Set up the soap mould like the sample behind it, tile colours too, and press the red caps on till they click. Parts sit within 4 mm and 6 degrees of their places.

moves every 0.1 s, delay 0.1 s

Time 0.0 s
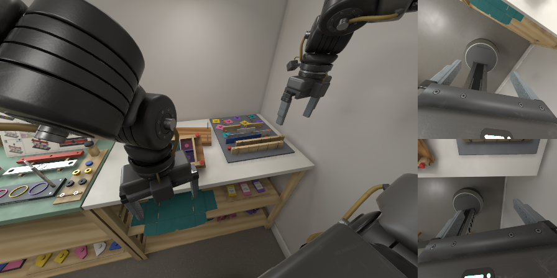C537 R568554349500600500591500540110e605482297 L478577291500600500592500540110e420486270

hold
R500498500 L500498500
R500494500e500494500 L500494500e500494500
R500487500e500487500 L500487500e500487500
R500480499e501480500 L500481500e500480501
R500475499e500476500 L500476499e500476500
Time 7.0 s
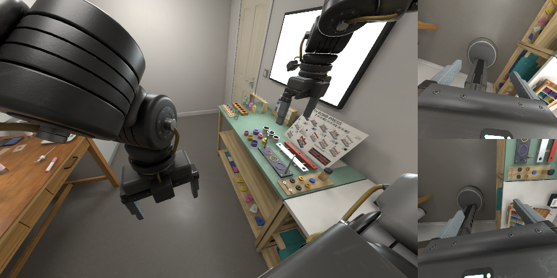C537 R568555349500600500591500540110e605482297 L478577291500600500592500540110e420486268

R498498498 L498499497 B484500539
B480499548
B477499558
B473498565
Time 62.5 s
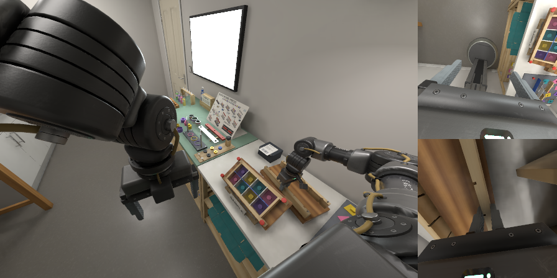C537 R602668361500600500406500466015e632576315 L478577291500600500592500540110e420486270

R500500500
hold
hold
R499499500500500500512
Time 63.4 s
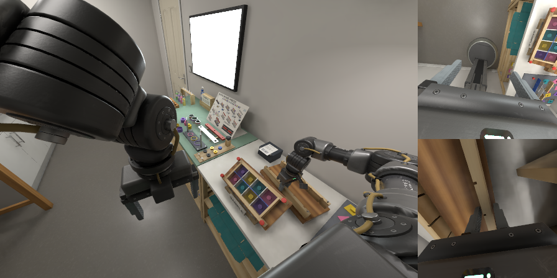C537 R602669362500600500406500466027e632576315 L478577291500600500592500540110e420486270

R499491500
R500484500
R500478499
R508472494
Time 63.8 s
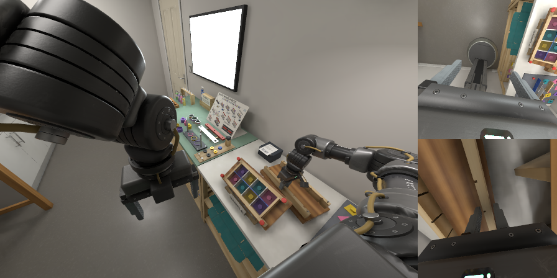C537 R602663361500600500406500466027e633574314 L478577291500600500592500540110e420486270

R519469488500499500500
R532471480500497500500
R540477473500496500497
R545483469499496500500
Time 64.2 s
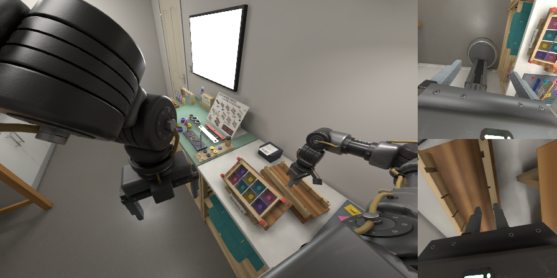C537 R614652353500600500407501463024e640561306 L478577291500600500592500540110e420486270

R546486469500496501500
R547489467500496501500
R545492465500497500500
R543497462500497500500
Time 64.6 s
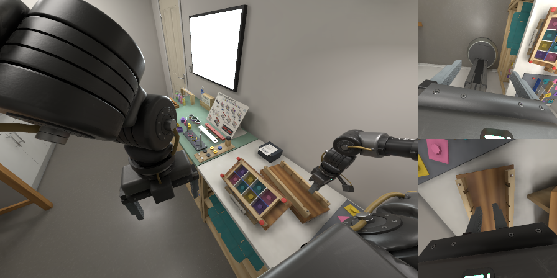C537 R630649342500600500409500459024e644543295 L478577291500600500592500540110e420486270

R541500459500496500500e503468476
R538504457500496500500e503475476
R535508455500497500500
R532512454500497500500
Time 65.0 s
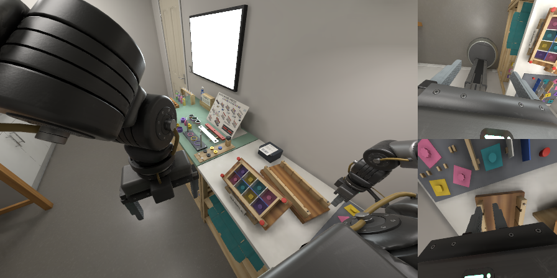C537 R645650326500600500411500454024e645532287 L478577291500600500592500540110e420486270

R530515453500496500500
R528517454500496500500
R527520454500496500500
R523521461500497500500
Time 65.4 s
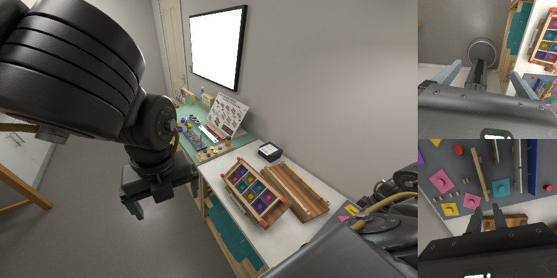C537 R657658307500600500414500449024e646530283 L478577291500600500592500540110e420486270

R517521471500498500500
R510519484
R504515493500499500500
R500509499
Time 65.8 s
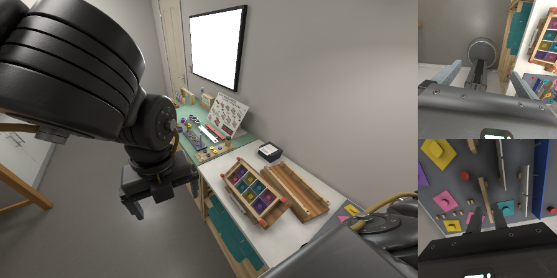C537 R660664301500600500415500448024e647534284 L478577291500600500592500540110e420486270

R499504500
hold
hold
hold
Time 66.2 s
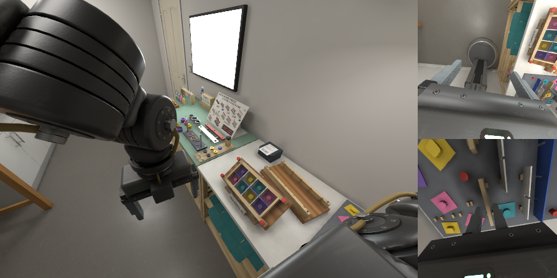C537 R660665301500600500415500448024e647535284 L478577291500600500592500540110e420486270

R500508500
R499517501
R499524501
R500522501
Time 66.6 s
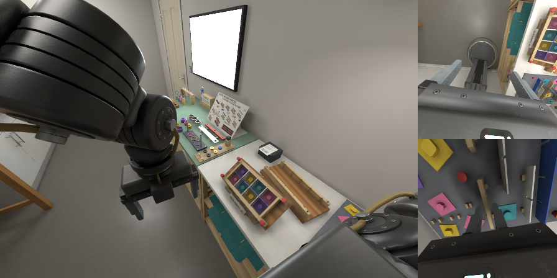C537 R660671301500600500415500448024e647540287 L478577291500600500592500540110e420486270

R500515500
hold
hold
R499499499500501499476
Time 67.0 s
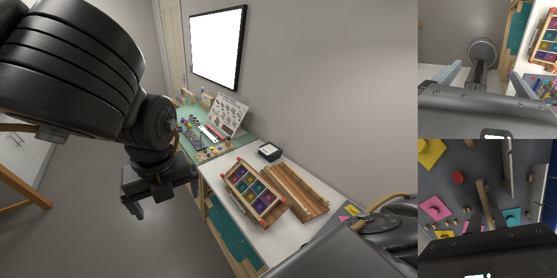C537 R660674301500600500415500448024e647544288 L478577291500600500592500540110e420486270

hold
hold
hold
R500500500
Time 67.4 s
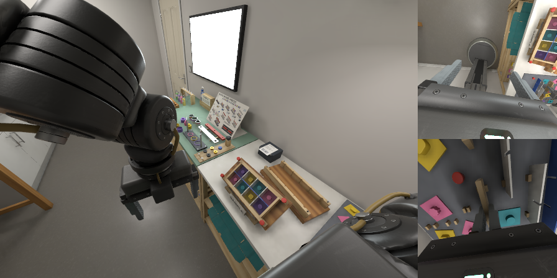C537 R660674301500600500414500448008e647543288 L478577291500600500592500540110e420486270

hold
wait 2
R500490500
R498480502e501483488
R490472512
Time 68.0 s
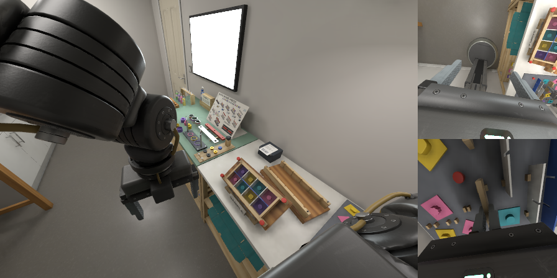C537 R660671301501600500414500448008e647540286 L478577291500600500592500540110e420486270

R479472524
R469477536
R464484542
R462489546
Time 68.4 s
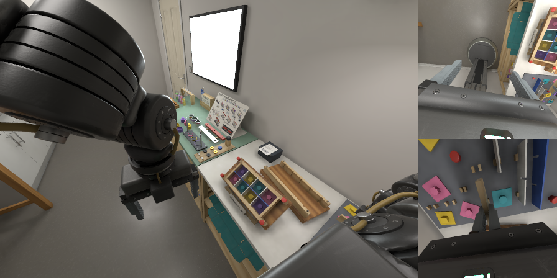C537 R650662313501600500414500448008e647536286 L478577291500600500592500540110e421486270

R462491547
R462493547
R463493547
R465492549
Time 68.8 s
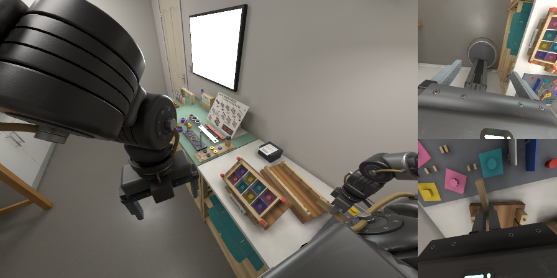C537 R636659331500600500414500448008e646542292 L478577291500600500592500540110e420486270

R467492549500502500500
R472494545500512500500
R477495540500523500500
R481495537500531500500
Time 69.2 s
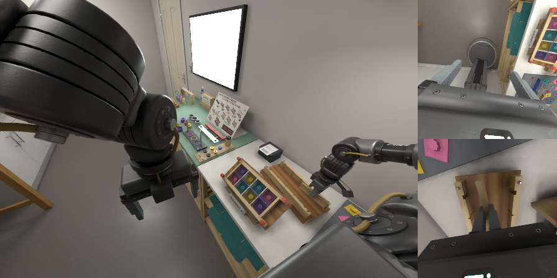C537 R624656350500600500406500466008e643553300 L478577291500600500592500540110e420486270

R483495536500534500500
R483495535500536500500
R484495536500536499500
R485495536500536499500e480520528
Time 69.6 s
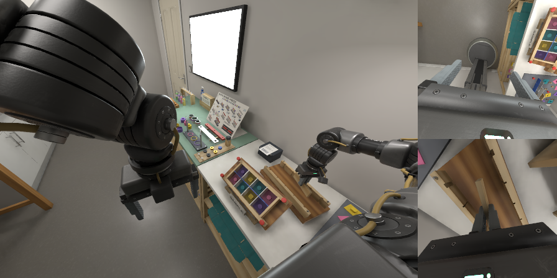C537 R618654364500600500401500513008e638564309 L478577291500600500592500540110e420486270

R486496537500536499500
R486495537500536500500e476510529
R486496536500536500500e474507530
R487496537500536499500e471500532
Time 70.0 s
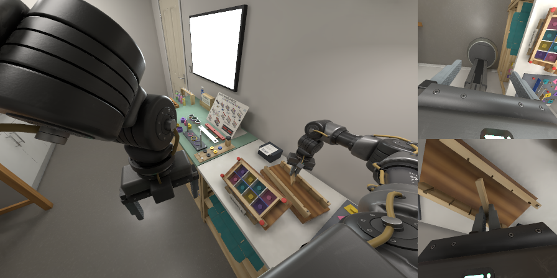C537 R613653378499600499418500557008e629569320 L478577291500600500592500540110e420486270

R487497537500536499500e468497534
R487499537500535499500e465495534
R488501535501533499500e466494530
R490505529501529499500e469497524
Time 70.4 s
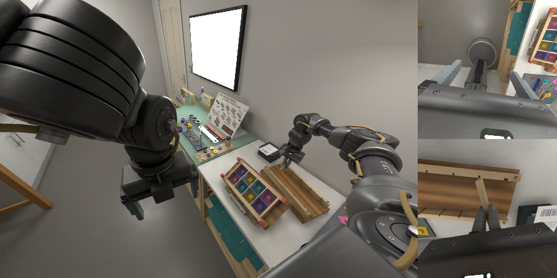C537 R609653390500600499447500585008e616568333 L478577291500600500592500540110e420486270

R493508520501523500500e476500519
R496510510500513500500
R499510504
hold
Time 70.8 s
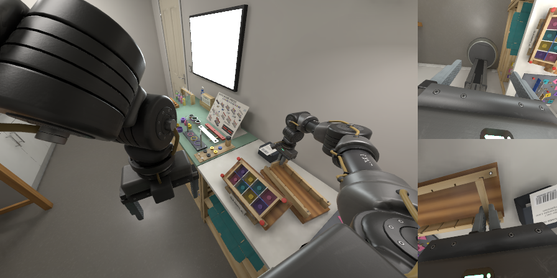C537 R607656395500600500466500594008e608568338 L478577291500600500592500540110e420486270

hold
R500500499
hold
hold
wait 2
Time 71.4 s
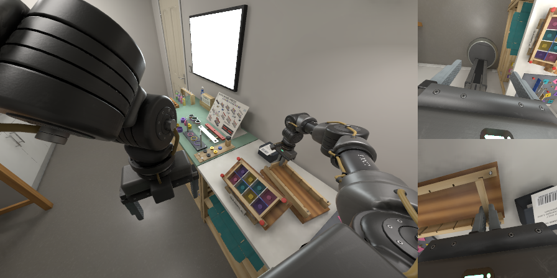C537 R607657395500600500466500594008e608569338 L478577291500600500592500540110e420486270

R500502500
R500504500
R499506500
R499506500
R499506500
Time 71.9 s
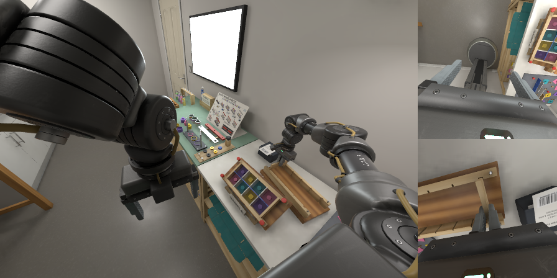C537 R607658395500600500466500594008e607570339 L478577291500600500592500540110e420486270

R500506499
R500506499
R500506500
R500505500
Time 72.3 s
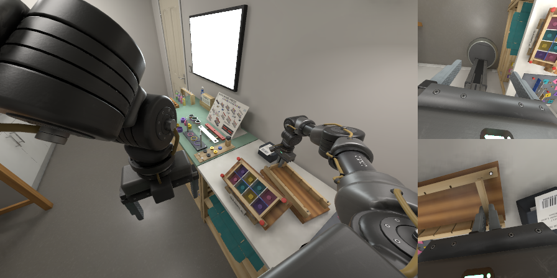C537 R607661395500600500466500594008e607571339 L478577291500600500592500540110e420486270

R500505500
R500505500
R500506500
R500506499
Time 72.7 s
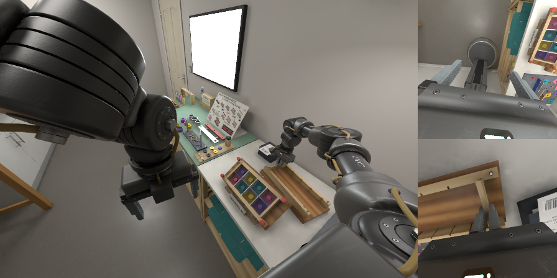C537 R607663395500600500466500594008e606572339 L478577291500600500592500540110e420486270

R500506499
R500506500
R500505500
R499505500
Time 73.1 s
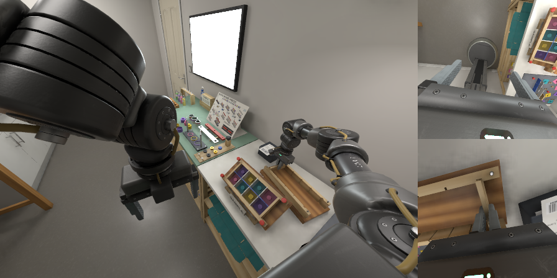C537 R607665395500600500466500594008e605574339 L478577291500600500592500540110e420486270

R499506500
R499506500
R500506499
R500506500
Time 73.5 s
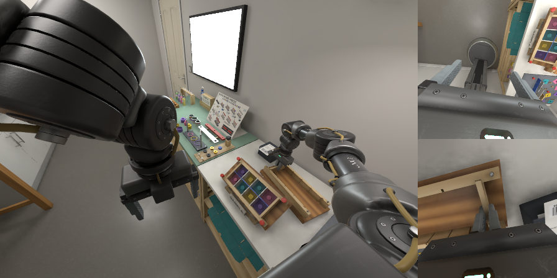C537 R607668395500600500466500594008e604575340 L478577291500600500592500540110e420486270

R501506500
R500504500
R500500500
hold
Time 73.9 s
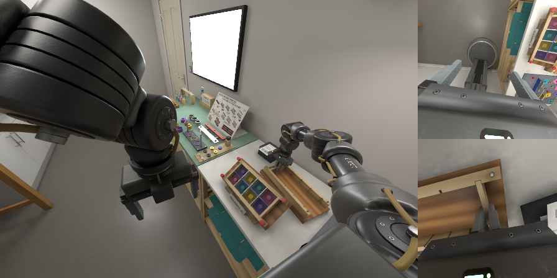C537 R607669396500600500466500594008e604576340 L478577291500600500592500540110e421487270

hold
hold
hold
hold
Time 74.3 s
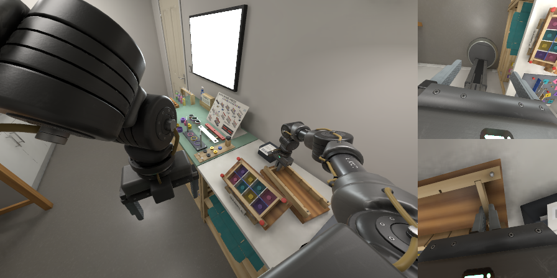C537 R607669395500600500466500594008e603576340 L478577291500600500592500540110e420486270

R500500500500500500512
hold
hold
hold
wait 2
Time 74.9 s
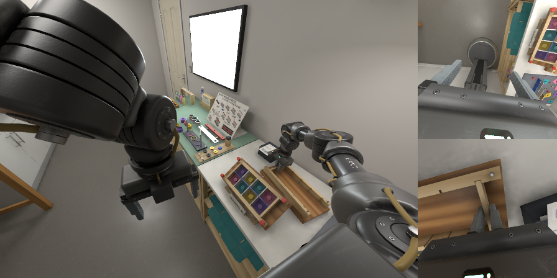C537 R607669395500600500466500594020e603576340 L478577291500600500592500540110e420486270

R500497500
R500492500
R500485500
R500479499
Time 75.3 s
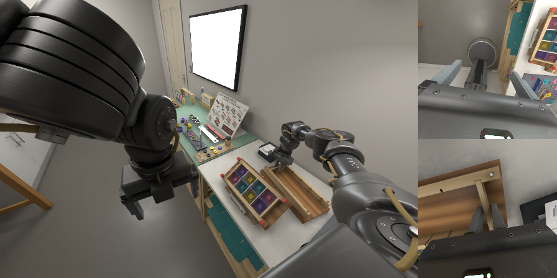C537 R607665395500600500466500594020e605574339 L478577291500600500592500540110e420486270

R503474493500503500500
R511472481500507500500
R521476465500512500500e549480468
R527484454500514500500e553481458
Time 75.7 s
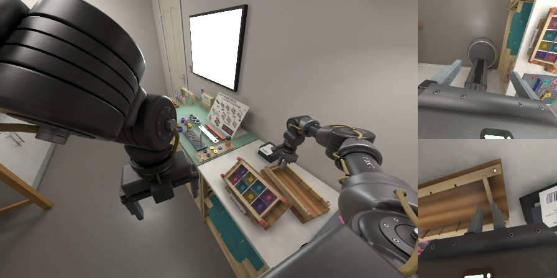C537 R612656387500600500476500597020e617568332 L478577291500600500592500540110e421486270

R529491448500515501505
R529495447500515501500
R529496447500516500500
R529497448499516500500
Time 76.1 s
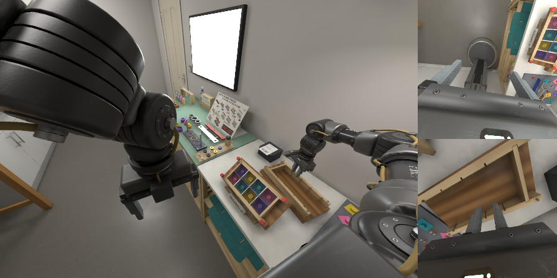C537 R623653367500600501496499600025e634562315 L478577291500600500592500540110e420486270

R530497448499516500500
R530498447499515501500
R530499447500515501500
R531499447500515500500
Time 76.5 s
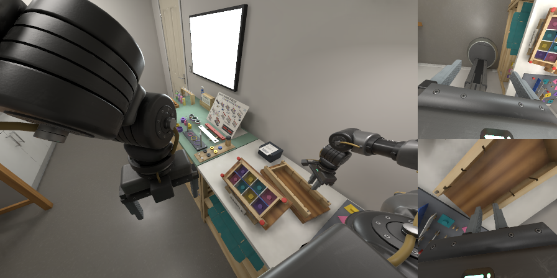C537 R635653347500600500517500599025e644555297 L478577291500600500592500540110e420486270

R530499447500515500500
R529500448500515500500
R530501447500515500500e510483457
R530501448500515500500e508486457
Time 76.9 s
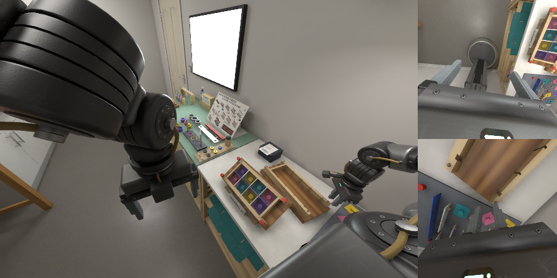C537 R646653327500600500536500593025e650547280 L478577291500600500592500540110e420486270

R530502448500515500500e506487457
R530502447500516501500e504489458
R530503447500516500500
R530503448500515500500
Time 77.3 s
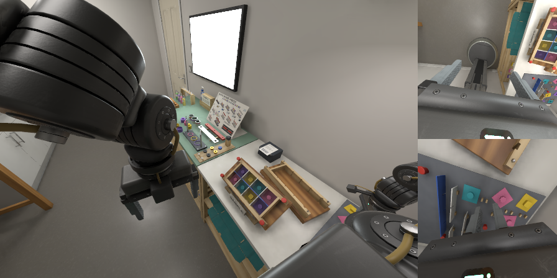C537 R656654309500600500553500585025e651543264 L478577291500600500592500540110e420487270

R529504448500515500500
R530504449500515500500
R530505448500515500500e497498465
R530505447500515500500e497502467
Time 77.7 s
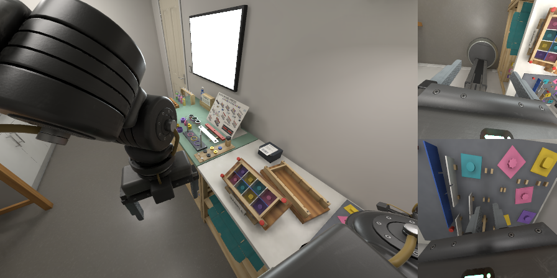C537 R669656287500600501570500571025e651540251 L478577291500600500592500540110e420486270

R529507448500515500500e497506470
R530508448499515500500e497509473
R526512455499514500500e497512477
R521514464500512500500e498513483
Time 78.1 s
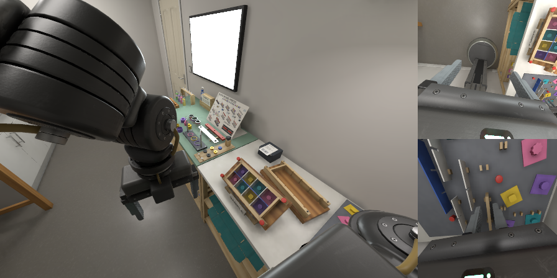C537 R679659270499600500581500558025e650543240 L478577291500600500592500540110e420486270

R513516477500508499500e500515492
R506513489500504499500
R502510498
hold
